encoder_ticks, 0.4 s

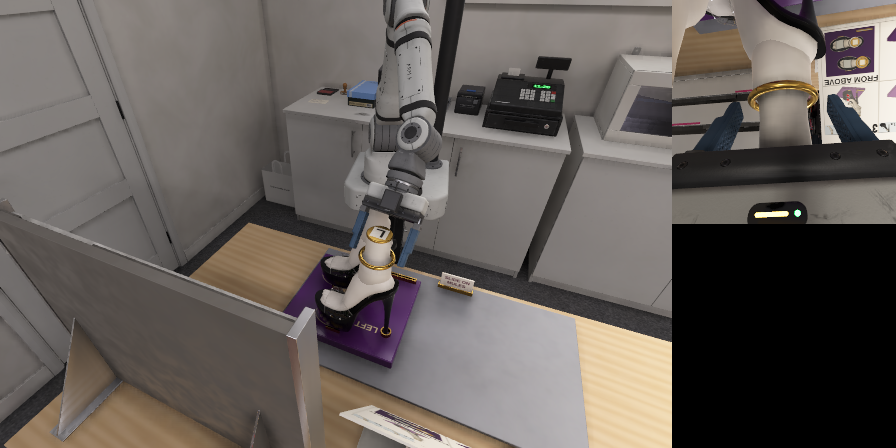R joints -14 17 112 -56 25 74, 648 69 265, 62 -20 -76, 26 96 -5, 89. Torso joints 594. Base. Camera 1154 132 702, -77 -22 -59, -26 96 -2
1885,2239,3324,1417,2336,2895,89,594,0,0,2048

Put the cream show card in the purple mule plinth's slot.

1874,2213,3333,1437,2353,2880,90,594,0,0,2048
